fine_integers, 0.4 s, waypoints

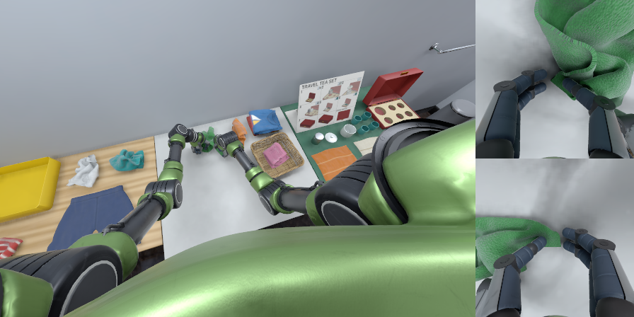R 573 -53 799, 1 1 -100, -89 -46 -2, 25, tips 0 -22 145, 12 20 147, -12 20 147. L 624 64 798, 1 -3 -100, 17 -99 3, 24, tips 0 21 145, 12 -20 147, -12 -20 147. Base. Camera 94 -17 1682, 42 -12 -90, -27 -96 0
57328,-5342,79882,-26769,16190,-145,2461,0,-2151,14529,1152,2009,14703,-1151,2030,14683,62433,6421,79839,31001,2628,60,2420,0,2114,14545,1151,-2014,14673,-1152,-2018,14660,0,0,0

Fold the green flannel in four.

57638,-5148,79808,-26786,16197,-126,857,0,-1451,14623,1151,995,14705,-1151,1063,14684,62473,6137,79740,31018,2624,52,812,0,1263,14538,1152,-1163,14673,-1152,-1171,14663,-4,11,3
